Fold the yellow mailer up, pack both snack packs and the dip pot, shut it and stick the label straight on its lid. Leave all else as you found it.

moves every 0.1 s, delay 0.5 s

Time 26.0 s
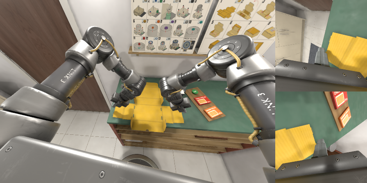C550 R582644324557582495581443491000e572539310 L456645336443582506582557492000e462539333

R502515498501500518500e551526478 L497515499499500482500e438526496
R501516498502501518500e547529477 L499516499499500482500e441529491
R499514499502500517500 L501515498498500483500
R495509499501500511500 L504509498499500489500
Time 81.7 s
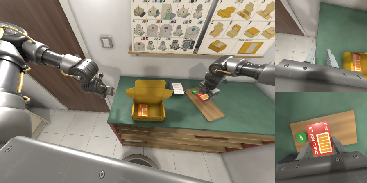C550 R625639352528596509530500405069e622545291 L453626352511586550598499480035e394533325

R451501459500484500500e491495506
R450501459500484500500e483486510
R450500457499484500500e476485514
R448500457499484500500e472489518
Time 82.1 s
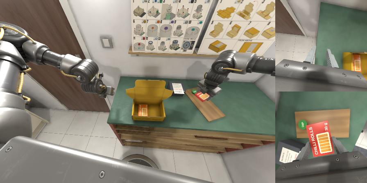C550 R612627344526595515548500412069e625535287 L453626352511586550598499480035e394533326

R449501458499484500500e468496521
R448501461499484501500e461499523
R445501466499484501500e451491524
R441501472499483500500e439489525
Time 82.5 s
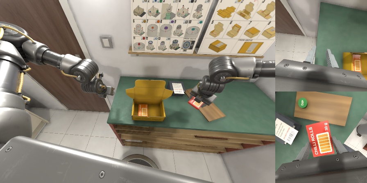C550 R593626329523595521566501425069e623530287 L453626352511586550598499480035e394532325

R438501482500483500500e438493522
R435501489500483500500e441500518
R435502496500484500500e448503514
R435501500500484500500e452505510
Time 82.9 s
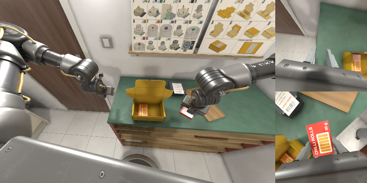C550 R574626314518595525580500440069e610526295 L453626352511586550598499480035e394533325

R436501501500485501500e457507506
R436501501500485501500e460508504
R436501501500484501500e462509502
R440500501500485500500
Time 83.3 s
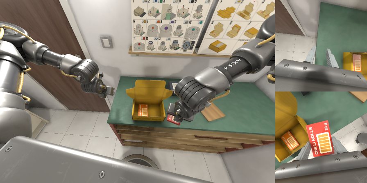C550 R551626307512595528592500460069e585521304 L453626352511586550598499480035e394533326

R460500500500490500500
R483500499
hold
hold
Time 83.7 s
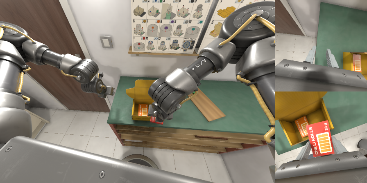C550 R525626308506596529598500480069e562522307 L453626352511586550598499480035e394532325

hold
hold
hold
R500501499
